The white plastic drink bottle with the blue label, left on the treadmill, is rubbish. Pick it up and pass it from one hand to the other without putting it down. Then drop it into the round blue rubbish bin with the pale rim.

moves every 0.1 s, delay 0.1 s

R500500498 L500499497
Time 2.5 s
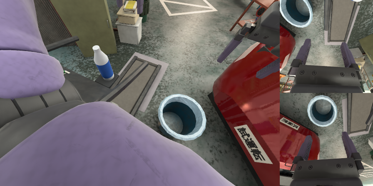C562 R556544288500600500418500557068e582506239 L494542347500600500418500557068e455500306 E534562

E510498
E536493
E569487
E595481
E605479
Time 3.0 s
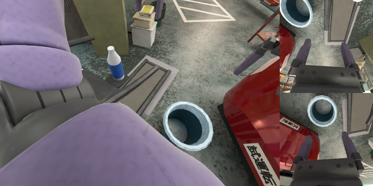C560 R565545277500600500430500571068e581506224 L515542346500600500430500571068e468501312 E545560

E595481
E566487
hold
hold
hold
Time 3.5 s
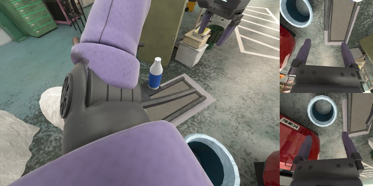C555 R577547247500600500463500593068e571508192 L558544330500600500463500593068e502502318 E568555

hold
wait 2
L494500503499494497500
L488500509497486494500
R498499498 L482500515494479492500
L477502518491474490500
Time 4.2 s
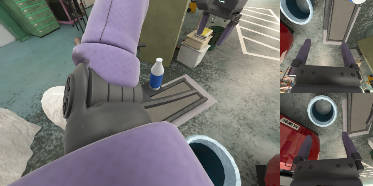C555 R577547247500600500464500593068e571508192 L555544333506600497451506587068e495504321 E568555

L475504519489472489500
L475505519488471490500
L475506517487472492500
L474508514485473492500
L474510513484473493500
